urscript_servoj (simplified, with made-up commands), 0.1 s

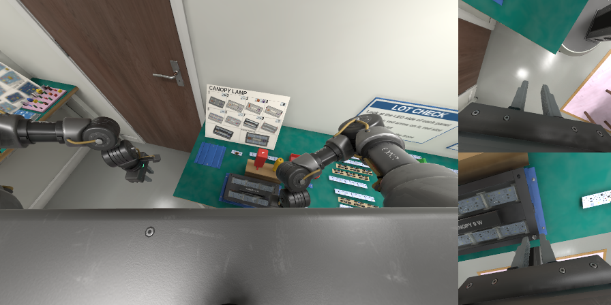R joints 63 25 -126 130 -67 -49 27, 224 -211 68, 0 0 -100, -25 -97 0, 21. L joints 80 55 -118 124 -61 -24 -116, 351 349 142, 0 0 -100, -100 -1 0, 27. Torso joints 864. Base. Camera 115 -1 781, 48 0 -88, 0 -100 0
right: servoj([1.0923, 0.4346, -2.2031, 2.2635, -1.1623, -0.8593, 0.4719])
right: rq_move(206)
left: servoj([1.4003, 0.9587, -2.0609, 2.1563, -1.0724, -0.4195, -2.0216])
left: rq_move(192)
set_torso([0.864])
set_base([0.000, 0.000, 0.0000])

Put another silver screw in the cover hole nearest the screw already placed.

right: servoj([1.1451, 0.5143, -2.1876, 2.2803, -1.1408, -0.8100, 0.5979])
right: rq_move(199)
left: servoj([1.4004, 0.9538, -2.0611, 2.1582, -1.0754, -0.4215, -2.0140])
set_base([0.000, 0.000, 0.0003])
